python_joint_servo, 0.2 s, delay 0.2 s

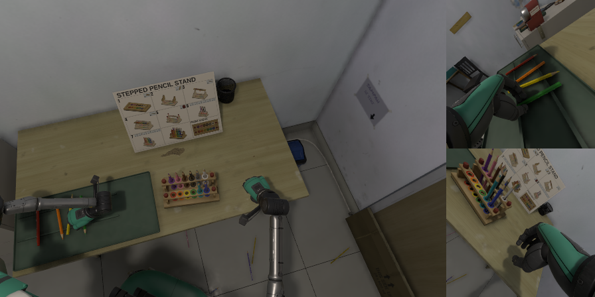R joints 48 36 -35 77 65 -66 -37, 607 -219 899, 10 -7 -99, 62 78 1, 24, tips 15 27 124, 21 66 125, 4 66 126, -13 67 122, -28 69 110. L joints 76 57 -115 102 -111 103 7, 306 381 776, -7 21 -98, 64 -74 -20, 12, tips 15 -34 125, 24 -61 126, 6 -60 125, -10 -40 66, -21 -39 60. Torso joints 294. Base. Camera 271 -228 1937, 41 16 -90, 37 -93 1
right.servo_j([0.832, 0.631, -0.604, 1.344, 1.135, -1.148, -0.649])
right.gripper.move(0.024)
right.move_thumb(0.015, 0.027, 0.124)
right.move_index(0.021, 0.066, 0.125)
right.move_middle(0.004, 0.066, 0.126)
right.move_ring(-0.013, 0.067, 0.122)
right.move_little(-0.028, 0.069, 0.110)
left.servo_j([1.324, 0.986, -2.002, 1.777, -1.946, 1.795, 0.117])
left.gripper.move(0.012)
left.move_thumb(0.015, -0.034, 0.125)
left.move_index(0.024, -0.061, 0.126)
left.move_middle(0.006, -0.060, 0.125)
left.move_ring(-0.010, -0.040, 0.066)
left.move_little(-0.021, -0.039, 0.060)
torso.move(0.294)
base.move(0.000, 0.000, 0.000)

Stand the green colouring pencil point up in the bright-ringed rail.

right.move_thumb(0.016, 0.027, 0.124)
right.move_ring(-0.012, 0.066, 0.122)
left.servo_j([1.315, 0.978, -2.003, 1.764, -1.949, 1.785, 0.117])
